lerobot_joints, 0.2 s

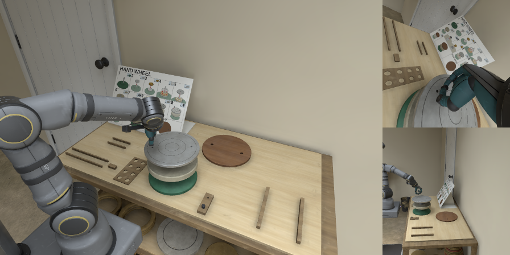R joints 48 -19 25 129 48 54 -77, 390 -18 183, 1 0 -100, 86 50 1, 2, tips 16 27 90, 15 47 92, 5 37 53. Torso joints 451. Base. Camera -189 -418 701, 77 33 -55, 41 -91 2
{"j1.pos": 48.5, "j2.pos": -19.2, "j3.pos": 25.3, "j4.pos": 128.6, "j5.pos": 47.9, "j6.pos": 54.0, "j7.pos": -77.3, "grip.pos": 3, "thumb_x.pos": 16.0, "thumb_y.pos": 26.9, "thumb_z.pos": 89.9, "index_x.pos": 15.5, "index_y.pos": 46.7, "index_z.pos": 91.7, "middle_x.pos": 5.0, "middle_y.pos": 37.3, "middle_z.pos": 53.1, "t1.pos": 450.8, "forward.pos": 0.0, "left.pos": 0.0, "turn_left.pos": 0.0}

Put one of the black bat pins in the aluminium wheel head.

{"j1.pos": 48.2, "j2.pos": -19.3, "j3.pos": 25.1, "j4.pos": 129.2, "j5.pos": 48.7, "j6.pos": 53.3, "j7.pos": -78.2, "grip.pos": 0, "thumb_x.pos": 16.7, "thumb_y.pos": 33.3, "thumb_z.pos": 87.3, "index_x.pos": 16.9, "index_y.pos": 39.9, "index_z.pos": 87.3, "middle_x.pos": 5.0, "middle_y.pos": 36.8, "middle_z.pos": 53.7, "t1.pos": 450.8, "forward.pos": 0.1, "left.pos": -0.1, "turn_left.pos": 0.0}
